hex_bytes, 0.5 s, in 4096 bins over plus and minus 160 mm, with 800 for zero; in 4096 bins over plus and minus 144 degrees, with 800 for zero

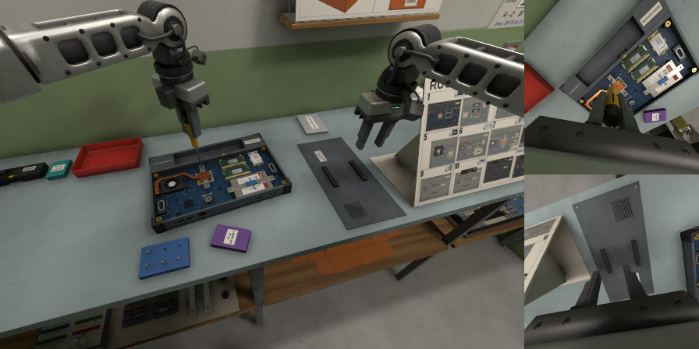R 262 328 420, 0 100 0, -98 0 -20, 40. L -167 299 432, 0 100 1, 83 1 -56, 21. Base. Camera 1306, 0 72 69, 100 0 0

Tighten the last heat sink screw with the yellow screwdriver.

800800800800800800A2E7FD81C8027F8804B3DFFF800800800
